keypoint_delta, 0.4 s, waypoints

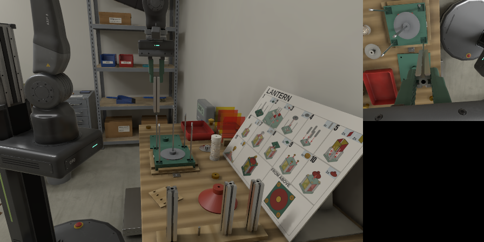R -80 118 770, 0 100 4, -98 0 -19, 20. Base. Camera 406, 1 32 95, 100 -3 0

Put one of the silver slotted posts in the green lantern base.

R498587512494500487511500491 B500500500
